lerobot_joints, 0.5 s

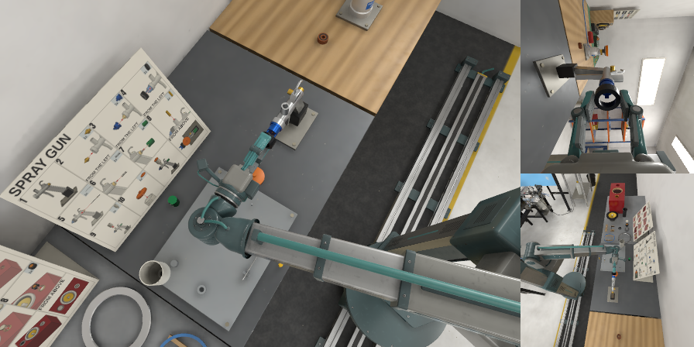R joints 62 76 121 124 -86 -104 -165, 144 -655 165, -98 -22 0, 0 0 100, 41. Torso joints 655. Base. Camera 365 -447 856, -23 -22 -95, -70 71 0
{"j1.pos": 62.4, "j2.pos": 75.6, "j3.pos": 120.7, "j4.pos": 123.7, "j5.pos": -86.5, "j6.pos": -104.4, "j7.pos": -165.2, "grip.pos": 43, "t1.pos": 655.0, "forward.pos": 0.0, "left.pos": 0.0, "turn_left.pos": 0.0}

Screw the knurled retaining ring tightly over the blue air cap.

{"j1.pos": 63.1, "j2.pos": 75.5, "j3.pos": 119.7, "j4.pos": 122.7, "j5.pos": -86.6, "j6.pos": -103.7, "j7.pos": -165.1, "grip.pos": 33, "t1.pos": 655.0, "forward.pos": 0.1, "left.pos": 0.0, "turn_left.pos": 0.0}
